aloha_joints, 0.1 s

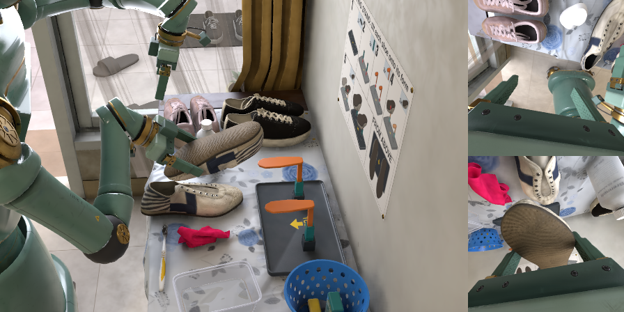R joints 52 1 -70 106 19 -129 -60, 550 16 173, 80 -15 -58, 20 98 3, 94. L joints 97 46 -73 108 145 -139 103, 511 230 253, -26 5 -96, -20 -98 0, 104. Torso joints 88. Base. Camera 354 -1014 1028, 21 75 -63, 96 -27 0
[1.687, 0.809, -1.268, 1.878, 2.529, -2.421, 1.794, 0.95, 0.903, 0.025, -1.224, 1.852, 0.326, -2.249, -1.053, 0.85, 0.088, 0.000, 0.000, 0.000]

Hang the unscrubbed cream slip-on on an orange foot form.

[1.687, 0.810, -1.268, 1.878, 2.529, -2.421, 1.794, 0.95, 0.929, 0.039, -1.244, 1.807, 0.323, -2.205, -1.063, 0.76, 0.088, 0.000, 0.000, 0.000]
